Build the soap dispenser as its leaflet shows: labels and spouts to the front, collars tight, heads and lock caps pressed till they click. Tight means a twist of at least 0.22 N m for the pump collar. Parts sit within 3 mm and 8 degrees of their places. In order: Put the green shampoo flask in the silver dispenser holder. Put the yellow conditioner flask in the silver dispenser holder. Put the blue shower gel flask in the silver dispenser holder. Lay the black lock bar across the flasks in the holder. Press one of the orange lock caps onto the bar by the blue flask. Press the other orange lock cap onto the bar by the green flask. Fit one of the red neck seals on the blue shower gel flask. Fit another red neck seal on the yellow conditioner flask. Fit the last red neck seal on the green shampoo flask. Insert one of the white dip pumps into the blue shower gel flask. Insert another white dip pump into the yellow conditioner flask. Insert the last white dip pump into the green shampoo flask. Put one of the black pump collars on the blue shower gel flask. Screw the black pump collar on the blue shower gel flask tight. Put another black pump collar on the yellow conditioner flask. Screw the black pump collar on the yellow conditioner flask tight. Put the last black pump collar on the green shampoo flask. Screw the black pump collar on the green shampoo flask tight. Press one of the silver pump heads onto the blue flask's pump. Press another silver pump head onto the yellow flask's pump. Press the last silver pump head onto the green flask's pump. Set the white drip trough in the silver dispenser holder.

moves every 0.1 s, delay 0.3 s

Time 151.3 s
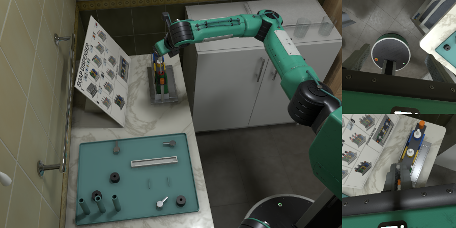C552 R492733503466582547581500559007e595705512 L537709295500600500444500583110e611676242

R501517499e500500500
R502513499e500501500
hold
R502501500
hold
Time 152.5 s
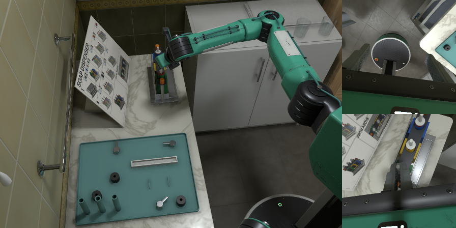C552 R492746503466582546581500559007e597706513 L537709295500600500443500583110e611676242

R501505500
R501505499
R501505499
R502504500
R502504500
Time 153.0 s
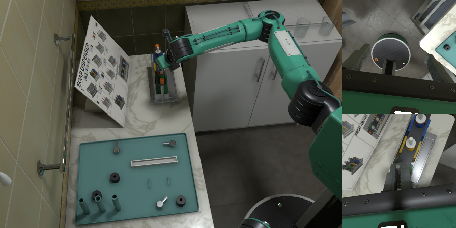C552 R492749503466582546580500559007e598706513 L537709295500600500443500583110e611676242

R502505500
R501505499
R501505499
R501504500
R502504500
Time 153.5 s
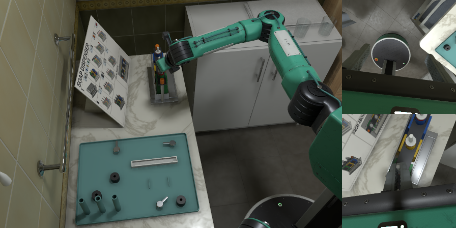C552 R492752503466582546581500559007e598706513 L537709295500600500444500583110e611676242

R502504500
R502505500
R501503500
hold
R501503500
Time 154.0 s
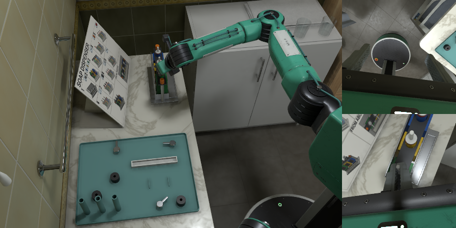C552 R492755503466582546581500559007e598706513 L538709295500600500444500583110e611676242

hold
R501499500
hold
hold
hold
hold
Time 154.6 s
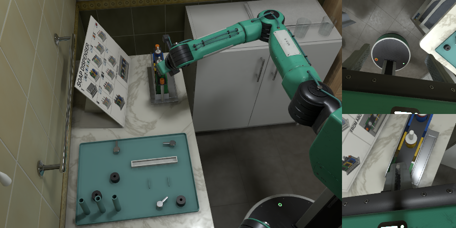C552 R492755503466582546580500559007e598706513 L537709295500600500443500583110e610676242

hold
R501500500500500500514
R501500499500500500512
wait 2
R502493500
R502482500
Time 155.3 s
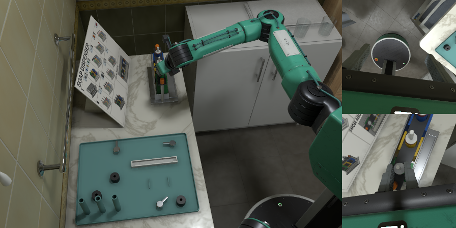C552 R492755503466582546581500559019e597706513 L537709295500600500444500583110e611676242

R499476495
R494479482498500499500
R488488468497499498509
R483498456496498497500
R480504449495498496516e457500490
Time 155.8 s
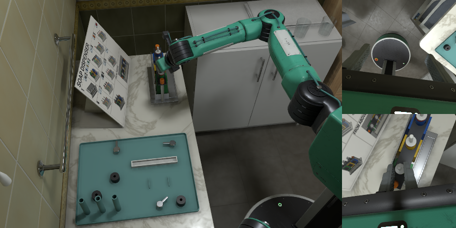C552 R492749502466582546580500559019e595705512 L538708295500600500444500583110e611676242

R480508446494498495500
R481509447493498495507
R481511447493497494500
R481512447492497494507
R481512446492497494500
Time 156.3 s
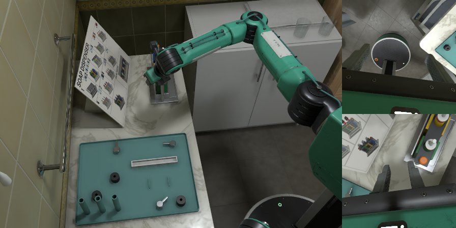C552 R482750477471588537579500562042e574704507 L537709295500600500443500583110e611676242

R481513446492497494504
R481513448493497493500
R482514449493497493500
R482514448492497494500e461496468
R482515448492497494500e462495465 Le499499501
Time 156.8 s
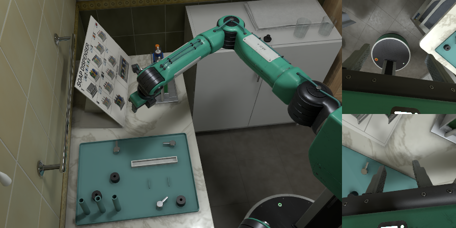C552 R471757450480595523575500566053e551701495 L537709295500600500444500583110e611676242

R481515448493497494500
R481515449494497494500
R482517448494498494500
R482519450494498495500
R483521453495498496500
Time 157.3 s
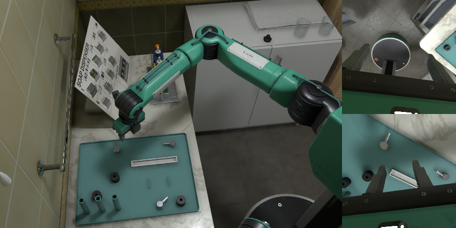C552 R460765423491599510572499570053e532700477 L537709295500600500443500583110e611676242

R486520461496498497500
R491518473497499498500
R496512486498499499500
R499505495
R501500499
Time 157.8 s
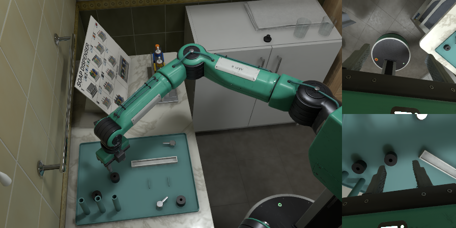C552 R451776399500600502569499572053e520704458 L537709295500600500444500583110e611676242

hold
hold
R500507501
R498515502500501500500e498505494
R499521502e497506492
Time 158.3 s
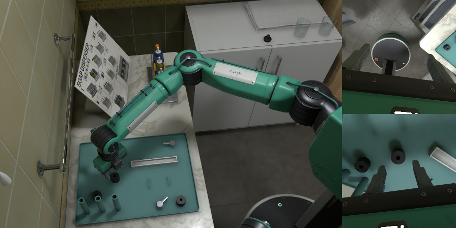C552 R450779397500600500569500573053e519705456 L537709295500600500444500583110e611676242

R500521501e498508493
R501518500e498507493
R502514500e498507494
Re499504496
R501501500
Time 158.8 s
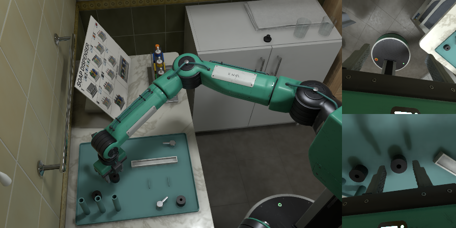C552 R449789398500600500570500572053e519708454 L537709295500600500444500583110e611676242

R501498500
R502499500500500501470
hold
R501498500
hold
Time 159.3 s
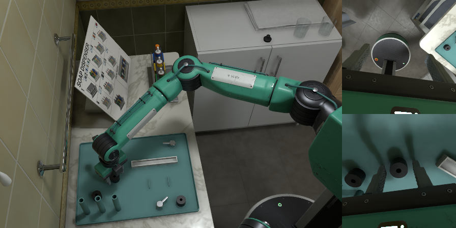C552 R449791398500600500570500572044e519709454 L537709295500600500444500583110e611676242

hold
hold
R502488502500498500500
R504478508500495500500
R508471522500487500500
R512471537500480500500
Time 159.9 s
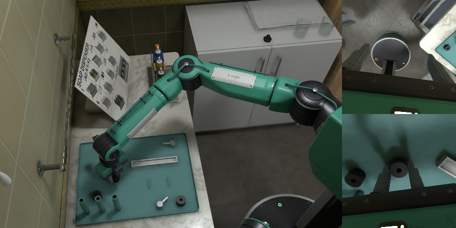C552 R449790398500600500569500573033e519708455 L537709295500600500443500583110e611676242

R514471545500475500500
R515474547500473499500
R514476546501471499500
R513478543501471499500
R513480541501471500500
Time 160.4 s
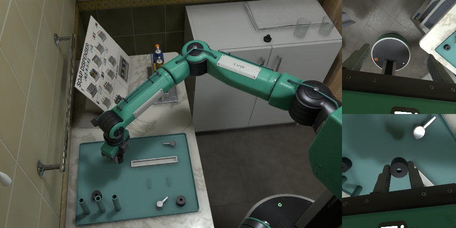C552 R454775416499600499539501592033e528704472 L538708295500600500444500583110e611676242

R513482540500471500500
R513482540500471500500
R512482539501471500500
R512484538501471500500
R512484536501471500500
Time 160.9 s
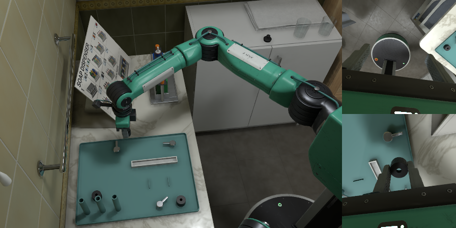C552 R460766438500600499487501599033e541702486 L537709295500600500443500582110e611676242

R512485537501470499500
R511485536501471499500
R511485537500471500500
R512485536500471500500
R512486537501471500500e517503511
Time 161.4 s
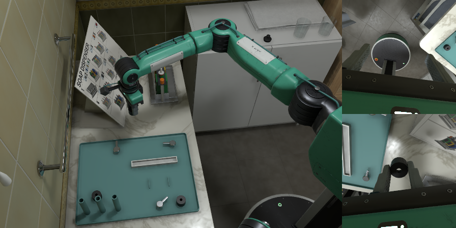C552 R466758458500600500439500579033e552701495 L537709295500600500443500583110e611676241

R512487536501471500500e515505509 Le497502502
R511486537501471500500
R511485537500471500500
R513488538501471500500
R513487539501470500500
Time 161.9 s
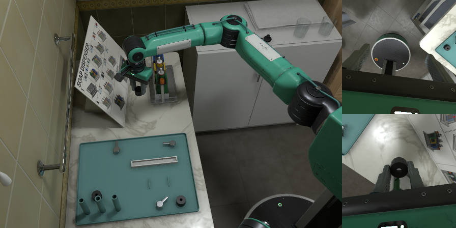C552 R471751477500600499407500537033e562702501 L537708295500600500444500583110e611676242

R513487540501471500500
R512487541501471500500
R513488543501471500500
R513488544500471500500e509504503
R514489546500471499500
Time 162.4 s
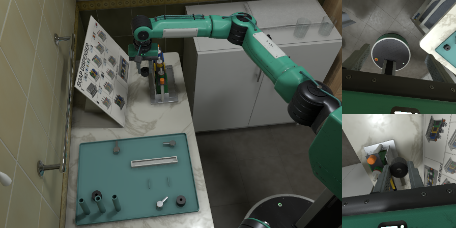C552 R478745497500600500401500485033e570702505 L537709295500600500444500583110e611676241

R515490549501470500500
R517493552501471500500
R516497551501473500500
R513507541501478500500
R509516528501485500500
